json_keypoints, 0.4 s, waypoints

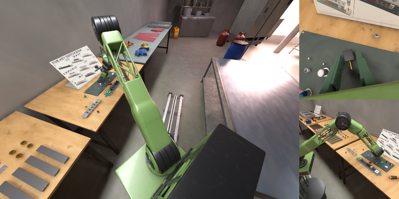R 1014 -51 23, 33 55 -77, 86 -51 0, 32. Base. Camera -2 141 676, 50 -46 -74, -68 -74 0
{"arm": {"points": [975.1, -117.4, 114.7, 992.2, -38.1, 22.5, 1036.6, -64.6, 22.5]}, "base": [0.0, 0.0, 0.000]}

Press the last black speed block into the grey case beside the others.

{"arm": {"points": [975.7, -117.8, 106.7, 992.1, -38.3, 14.5, 1036.8, -64.4, 14.5]}}
